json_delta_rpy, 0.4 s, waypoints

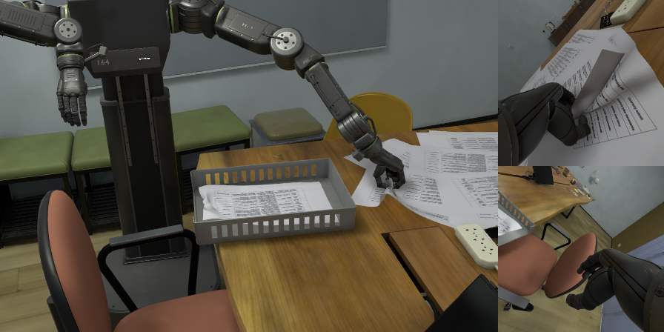R 440 -99 1020, 0 0 -100, 100 0 0, 39, tips 13 13 104, 18 65 105, 3 65 105, -10 66 102, -23 68 92. L 505 663 758, 1 2 -100, -27 -96 -2, 0, tips 15 -31 91, 16 -44 91, 5 -37 59, -8 -34 53, -18 -33 48. Camera 1834 106 1536, -89 12 -44, 16 99 -5

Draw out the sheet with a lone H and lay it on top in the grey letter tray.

{"right": {"position": {"x": 0.2, "y": 0.3, "z": -0.1}, "thumb": {"thumb_x": 0.1, "thumb_y": -0.5, "thumb_z": 0.0}, "ring": {"ring_x": 0.0, "ring_y": -0.1, "ring_z": 0.0}}, "left": {"position": {"x": 1.8, "y": 16.4, "z": -1.6}, "rotation": {"roll": 0.1, "pitch": 0.5, "yaw": 4.5}, "thumb": {"thumb_x": 0.1, "thumb_y": -1.3, "thumb_z": -0.4}, "index": {"index_x": -1.0, "index_y": -2.8, "index_z": 0.9}, "middle": {"middle_x": 0.2, "middle_y": 0.2, "middle_z": 3.1}, "ring": {"ring_x": 0.0, "ring_y": 0.4, "ring_z": 2.7}, "little": {"little_x": 0.1, "little_y": 0.1, "little_z": 1.4}}}
